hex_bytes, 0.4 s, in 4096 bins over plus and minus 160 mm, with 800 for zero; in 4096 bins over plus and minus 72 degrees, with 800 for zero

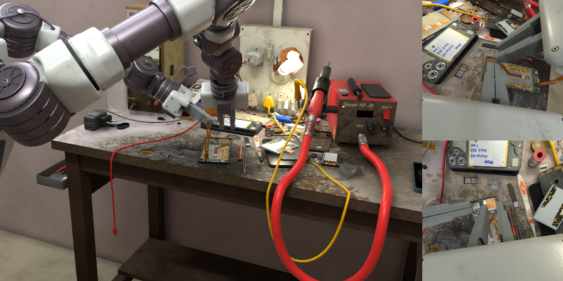R 51 419 1165, 10 89 45, 99 -6 -9, 16. L 18 416 1176, 83 56 -7, -9 0 -100, 0. Camera 462, 1 36 93, 100 -2 0

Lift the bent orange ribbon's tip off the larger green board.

7CE7FB862800800800D847AA80283D800800800FFF
